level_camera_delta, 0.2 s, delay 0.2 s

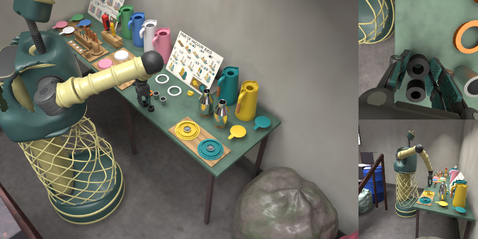R -256 1634 1609, 1 100 1, 84 -1 54, 40. Base. Camera 1665, -1 75 66, 100 1 0

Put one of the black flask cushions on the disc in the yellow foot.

R524447480499506500496 B500500500
